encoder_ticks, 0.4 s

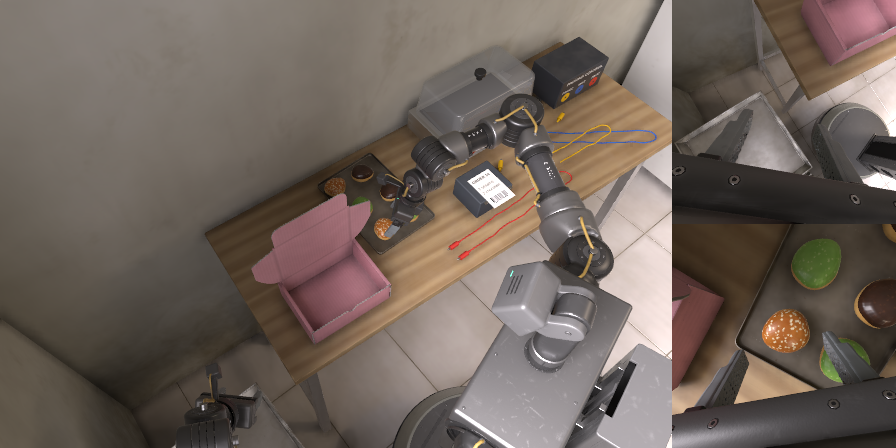R joints 98 48 -95 117 -74 -9 -44, 533 -271 76, 31 13 -94, 38 -92 0, 84. L joints 92 65 -65 109 -84 18 -101, 512 348 201, 27 -46 -85, -87 -50 0, 68. Torso joints 653. Base. Camera 102 456 1362, 36 -41 -84, -80 -59 -6
3162,2591,961,3384,1202,1940,1551,84,3097,2790,1311,3289,1095,2248,903,68,653,0,0,2048

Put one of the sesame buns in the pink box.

3122,2569,896,3323,1288,1896,1492,78,3096,2790,1311,3291,1096,2247,904,68,653,0,0,2048
